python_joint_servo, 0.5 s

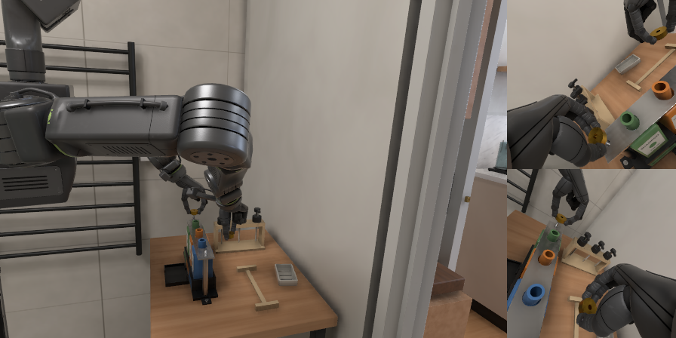R joints 101 44 -125 116 58 -29 40, 471 -89 156, 1 0 -100, 63 78 1, 17, tips 13 23 104, 20 52 105, 6 54 105, -9 36 47, -18 35 43. L joints 87 48 -112 131 33 -67 88, 439 117 152, 0 0 -100, -98 19 0, 17, tips 13 -24 105, 20 -54 105, 6 -53 105, -9 -36 47, -19 -35 43. Torso joints 785. Base. Camera 156 -821 517, 45 86 -23, 89 -45 4
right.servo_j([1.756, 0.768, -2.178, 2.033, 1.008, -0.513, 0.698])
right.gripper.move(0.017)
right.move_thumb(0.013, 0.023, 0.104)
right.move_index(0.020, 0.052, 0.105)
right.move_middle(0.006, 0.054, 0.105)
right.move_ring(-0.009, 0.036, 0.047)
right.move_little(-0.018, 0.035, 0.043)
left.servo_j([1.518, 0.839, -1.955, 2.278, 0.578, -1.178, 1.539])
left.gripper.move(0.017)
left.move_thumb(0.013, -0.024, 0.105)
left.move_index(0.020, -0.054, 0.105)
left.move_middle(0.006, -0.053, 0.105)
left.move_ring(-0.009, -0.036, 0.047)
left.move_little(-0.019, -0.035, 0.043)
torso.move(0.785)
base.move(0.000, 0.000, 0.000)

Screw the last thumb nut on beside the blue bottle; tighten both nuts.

right.servo_j([1.736, 0.967, -2.187, 2.223, 1.152, -0.499, 0.282])
right.gripper.move(0.003)
right.move_thumb(0.015, 0.043, 0.097)
right.move_index(0.019, 0.043, 0.102)
right.move_middle(0.005, 0.043, 0.100)
right.move_little(-0.018, 0.034, 0.043)
left.servo_j([1.522, 0.840, -1.953, 2.280, 0.584, -1.179, 1.536])
left.gripper.move(0.002)
left.move_thumb(0.016, -0.045, 0.097)
left.move_index(0.018, -0.041, 0.101)
left.move_middle(0.005, -0.044, 0.101)
left.move_ring(-0.009, -0.036, 0.046)
left.move_little(-0.018, -0.035, 0.043)
torso.move(0.782)
